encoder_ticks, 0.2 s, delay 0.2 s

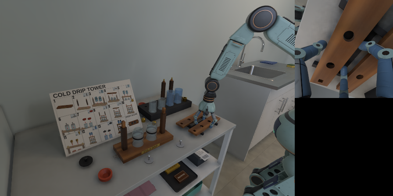R joints -20 47 110 -6 17 32, 418 163 27, 0 0 -100, 99 -11 0, 75, tips 0 -48 147, 37 22 147, -40 23 147. Torso joints 308. Base. Camera 117 1010 568, 61 -67 -42, -73 -68 3
1817,2585,3302,1980,2246,2415,75,0,-48,147,37,22,147,-40,23,147,308,0,0,2048

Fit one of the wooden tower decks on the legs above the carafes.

1816,2572,3307,1982,2254,2414,42,0,-33,144,20,12,142,-23,13,143,308,0,0,2048
